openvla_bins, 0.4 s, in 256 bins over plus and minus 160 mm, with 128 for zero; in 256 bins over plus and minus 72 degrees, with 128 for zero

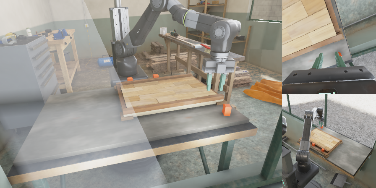R 308 -27 755, 4 90 44, 100 0 -9, 39. Base. Camera 1226, -5 -90 -43

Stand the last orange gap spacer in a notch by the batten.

156 152 100 129 131 129 90 128 128 128
